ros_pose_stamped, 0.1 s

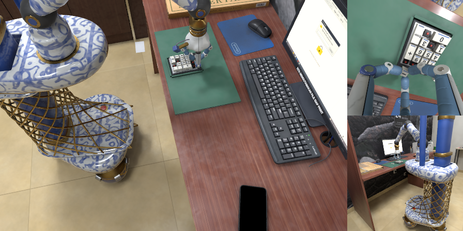R 578 -47 802, 0 0 -100, 2 100 0, 16, tips 0 -16 132, 14 8 132, -14 8 132. Base. Camera 484 -822 1672, -1 52 -85, 100 -5 -4
pose: {position: {x: 0.5782, y: -0.0467, z: 0.8024}, orientation: {x: -0.009, y: -1.000, z: 0.002, w: 0.002}}
gripper: {position: 0.0156}
thumb: {thumb_x: 0.0000, thumb_y: -0.0157, thumb_z: 0.1319}
index: {index_x: 0.0137, index_y: 0.0076, index_z: 0.1323}
middle: {middle_x: -0.0140, middle_y: 0.0078, middle_z: 0.1322}
base: {forward: 0.0000, left: 0.0000, turn_left: 0.000}

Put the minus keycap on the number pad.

pose: {position: {x: 0.5683, y: -0.0496, z: 0.7981}, orientation: {x: 0.069, y: -0.998, z: 0.003, w: 0.002}}
gripper: {position: 0.0009}
thumb: {thumb_x: 0.0000, thumb_y: -0.0114, thumb_z: 0.1289}
index: {index_x: 0.0068, index_y: 0.0039, index_z: 0.1273}
middle: {middle_x: -0.0073, middle_y: 0.0041, middle_z: 0.1273}
base: {forward: 0.0002, left: 0.0000, turn_left: 0.000}
